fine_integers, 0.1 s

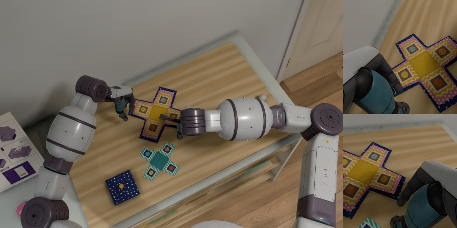R 685 -21 91, -11 33 -94, 79 -54 -28, 11, tips 22 36 154, 23 81 155, 9 54 93. L 832 165 92, -33 4 -94, -72 63 28, 12, tips 22 -35 154, 23 -81 155, 9 -54 93. Base. Camera 152 64 1342, 44 -5 -90, -28 -96 -9
68485,-2087,9084,-24872,-12572,-799,1136,2174,3570,15361,2317,8061,15525,856,5431,9255,83174,16492,9235,12126,-25692,-2649,1167,2155,-3546,15366,2303,-8070,15476,858,-5436,9319,0,0,0

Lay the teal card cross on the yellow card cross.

63372,-5,9294,-25071,-11742,-380,1159,2183,3565,15362,2302,8071,15577,850,5432,9309,78627,16997,9351,11265,-26029,-3315,1204,2105,-3472,15309,2273,-8087,15475,855,-5430,9322,-25,0,0
